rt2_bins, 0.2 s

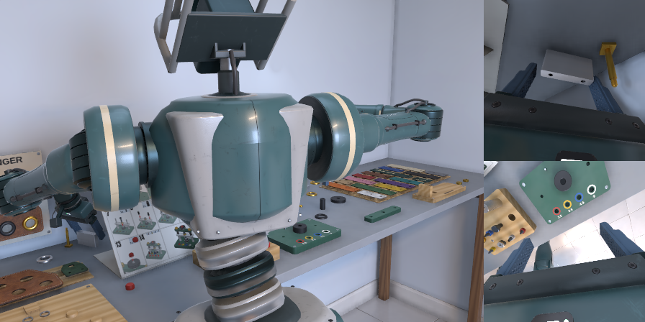R 352 -339 193, -1 -1 -100, 0 -100 1, 110. L 644 258 38, 31 -33 -89, 74 67 1, 87. Base. Camera -717 259 540, 91 -34 -22, -36 -93 -3

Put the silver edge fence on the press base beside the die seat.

0 128 128 128 128 128 128 0 127 131 128 128 128 127 54 128 128 128
